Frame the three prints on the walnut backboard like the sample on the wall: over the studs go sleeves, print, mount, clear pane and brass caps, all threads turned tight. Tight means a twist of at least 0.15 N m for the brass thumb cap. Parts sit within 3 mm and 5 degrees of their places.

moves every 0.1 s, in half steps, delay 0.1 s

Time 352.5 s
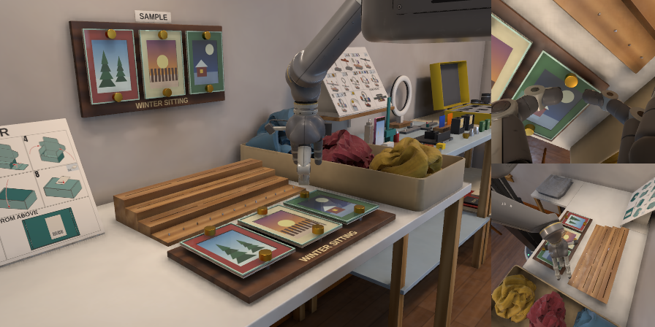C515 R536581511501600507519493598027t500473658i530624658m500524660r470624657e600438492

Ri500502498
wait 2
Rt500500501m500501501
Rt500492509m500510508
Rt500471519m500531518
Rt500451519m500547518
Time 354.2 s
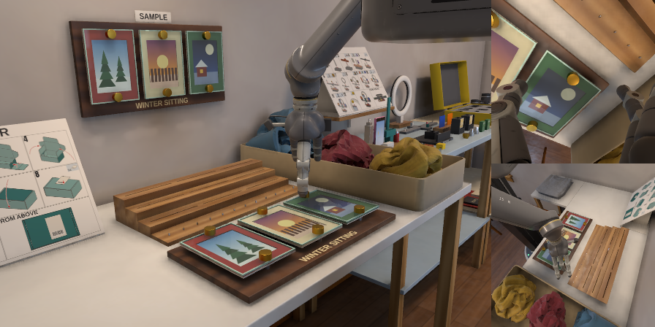C515 R535580508501600506518494598137t500419676i530622659m500579679r470624657e599436492

R487500465498486500500t500507499m500489499e496502502
R487500463500482500500t500506499m500489499e494502502
R487500461500480500500t500506500m500488500e494500502
R487498463500478500500t500507500m500487500e494502502
R487500463498478500500t500508500m500487500e494502502
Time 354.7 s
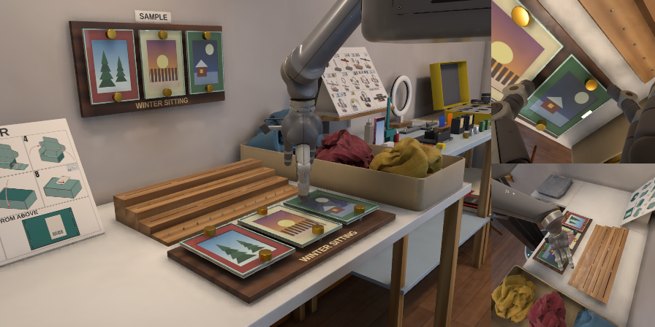C515 R532580498500600506502494600110t500428676i530622660m500561678r470624657e597437493

R489500463498478500500t500509500m500487500e492502501
R489500465500480500500t500509500m500487500e486500503
R487500463500482500500t500509500m500488500e488502503
R487500463498482500500t500510500m500488500e488504503
R487500463498482500500t500510500m500488500e488504503
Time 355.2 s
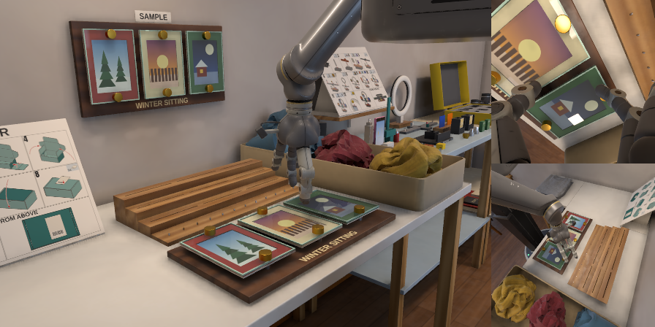C515 R528580488499600505482495598079t500440676i530622660m500542678r470624657e594437493

R487500465500484500500t500510500m500488500e488506503
R487500463500484500500t500511500m500488500e486508503
R487498463500482500500t500512500m500496500
R489500463500482500500t500512500m500496500
R489500465500484500500t500512500m500498500
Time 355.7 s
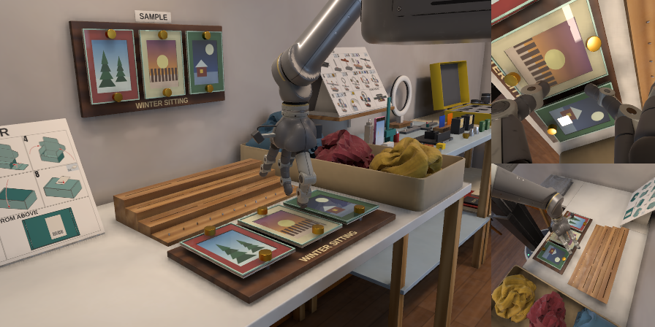C515 R525580478498600505466495594050t500455676i530622660m500528678r470624657e589438494

R487500463498484500500t500512500e484506505
R487500463498484500500t500512500e486508505
R487500463500484500500t500503499i500502498m500494499r500500501e482512503
R487500463500482500500t500510497i500499500m500482495r500495504e478510502
R487500465500482500500t500503499i500503497m500497499r500500501e476508502
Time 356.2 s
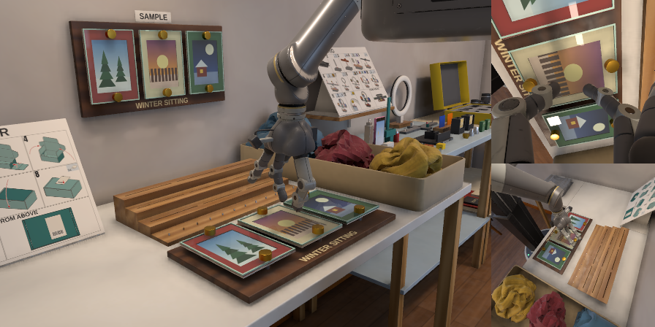C515 R521580467498600504451495587032t500468676i530621660m500523677r470625657e584440495

R489500463500484500500t500511498i500501499m500490497r500498502e476510502
R489500463500484500500t500501501i500508493m500510503r500505496e474510502
R487500465500484500500i500505496r500504496e476506504
R487500463498484500500i500505496e474508502
R487500463500482500500t500498501i500502498r500503497e474510502
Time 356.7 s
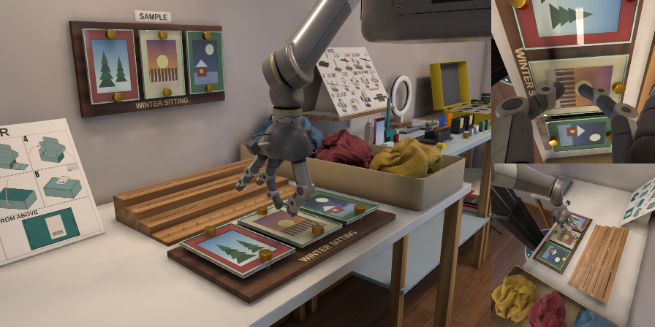C515 R518580457497600504437495578026t500474675i530623658m500523678r470622659e577443496

R487500463500482500500r500505496e474510502
R489500463500484500500m500501500r500503497e470510500
R489500465500484500500r500503497e470508500
R487500465500484500500i500503497r500501499e468508500
R487500463500482500500e468510500
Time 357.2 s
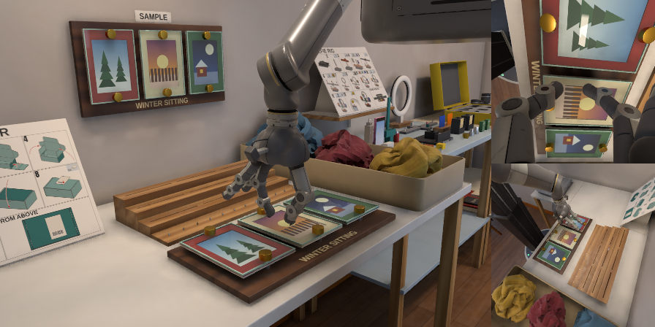C515 R514580447497600503425495566029t500473676i530622659m500525678r470624657e568445496

R487500463500482500500e470512500
R487500463500484500500e470510500
R487500463500484500500e466510498
R487500463500486500500e464512495
R487498463500488500500e466512496
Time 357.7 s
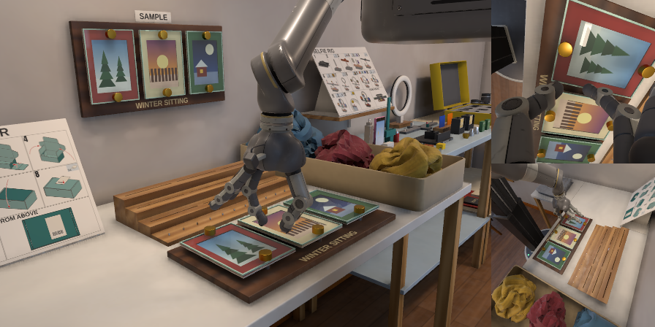C515 R511580437496600503415495553030t500472676i530622659m500525678r470625657e559449495

R487500463500492500500
R489500465
R488502467
R492506473
R495508484e488520497
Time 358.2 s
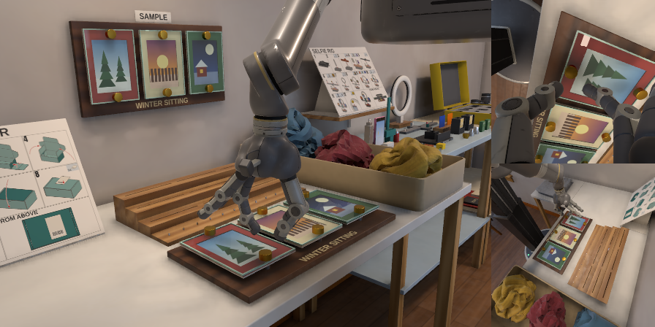C515 R507580427496600503413495549030t500472676i530622659m500525678r470625657e549452493

R497508492
R498506498
R500504500
hold
hold
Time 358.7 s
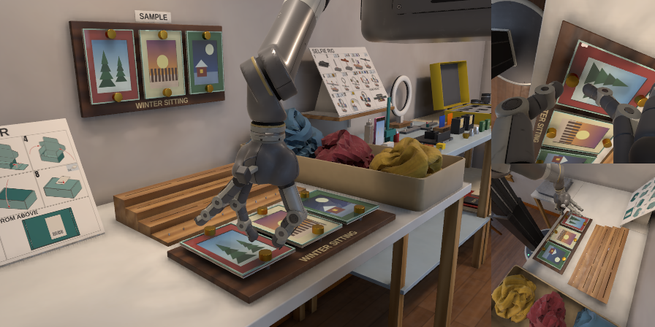C515 R507582425496600503413495549030t500472676i530622659m500525678r470625657e549455493

R500502500
R500510500
R500520502500498502500
R500526502
R500526500e506530500
R500522498e504526500
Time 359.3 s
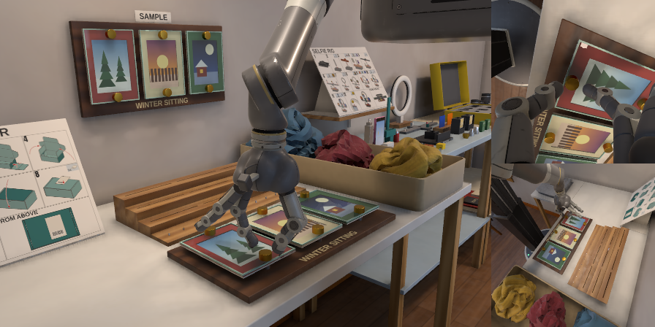C515 R507587425495600502413494548030t500472676i530622659m500525678r470625657e549460493

R500514500
R500506500
hold
hold
Rt500505500i500502498m500496500
hold
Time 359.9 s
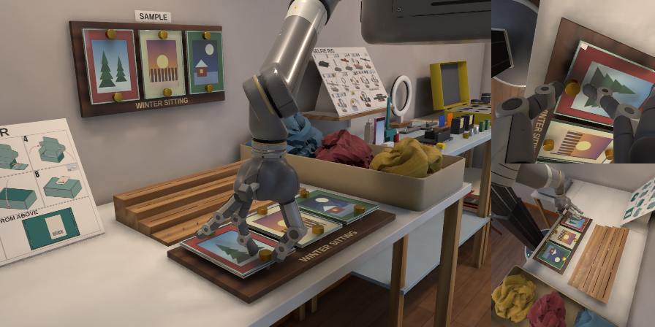C515 R507589425495600503413494548029t500473676i530622659m500525678r470625657e549461493

Rt500505500m500496500
Rt500499500i500503497m500496500
Rt500499500m500496500
Rm500495500
Rt500510497i500502498m500489496r500497503
Rt500520493i500499501m500476489r500493506
Rt500527489i500495504m500466482r500493506
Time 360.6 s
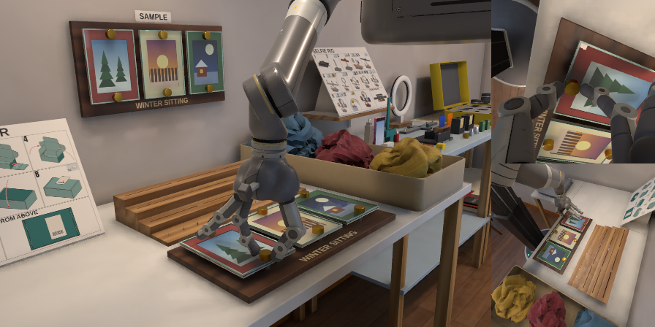C515 R506589425495600503413494548020t500476676i530620661m500520678r470624658e549461493

Rt500525489i500493506r500493506
R500500500500506500500i500492506m500466482r500492506
R500500500500514500500i500493505r500492506
R500500500500530500500i500495503r500492506e510514501
R500500500500550500500r500492505
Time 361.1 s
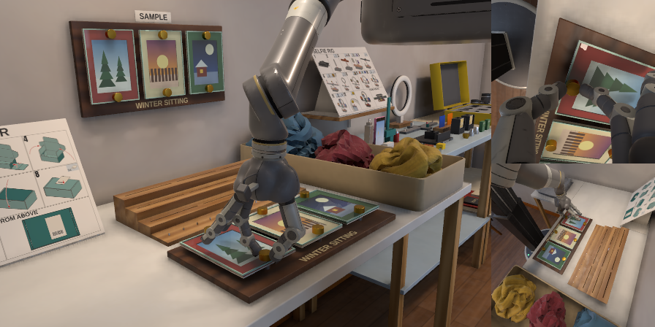C515 R507589425495600503417494556018t500478675i530608670m500519677r470612667e550463493

R500500500500562500500e520526503
R500500500500566500500i500503498r500497502
R498500498500552500500m500466483r500496502e514522501
hold
R494498498500506502500r500498501
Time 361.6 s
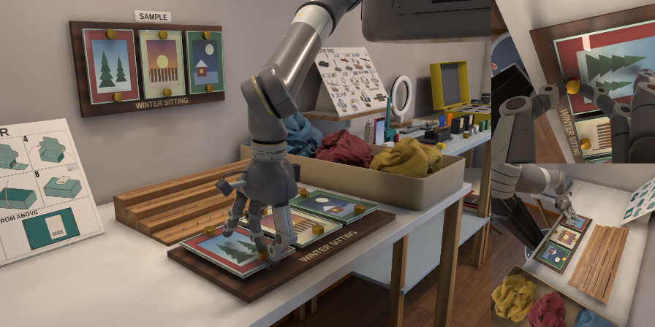C515 R508590426498600505454495589017t500479675i530603673m500519677r470604672e554468493

Rr500497501
R494500498500500500500
hold
Rr500496502
Rt500512496i500502499m500482493r500498501
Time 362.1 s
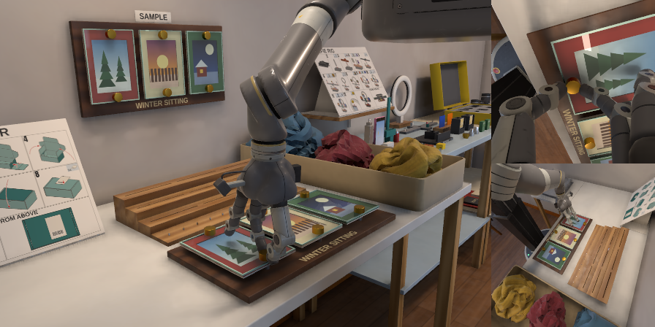C515 R507590426498600505455495589017t500479675i530604673m500519677r470599674e554468493

R494498498t500501500i500501500m500499500r500501500
Rt500498500m500501500r500502499
Rt500497500m500502500
Rt500497499m500502499
Ri500502499r500502499
